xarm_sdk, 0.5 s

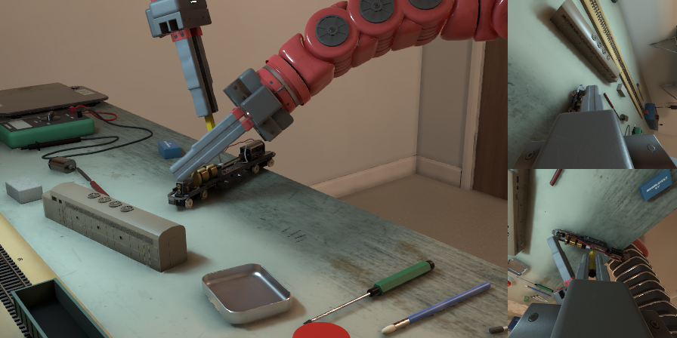R 583 -243 955, -10 24 -97, -83 -56 -5, 10. L 653 -186 899, 79 -22 -57, 44 -45 78, 0. Camera 991 447 1140, -54 -78 -32, -82 58 -3
right.set_servo_cartesian([583.0, -243.0, 955.1, -177.3, 14.7, -55.5])
right.set_gripper_position(105)
left.set_servo_cartesian([653.5, -185.8, 899.3, 126.1, -14.9, 63.6])
left.set_gripper_position(0)

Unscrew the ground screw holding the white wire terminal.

right.set_servo_cartesian([583.9, -241.5, 955.7, -182.8, 13.7, -77.8])
right.set_gripper_position(6)
left.set_servo_cartesian([653.4, -185.6, 897.8, 126.3, -14.9, 63.5])
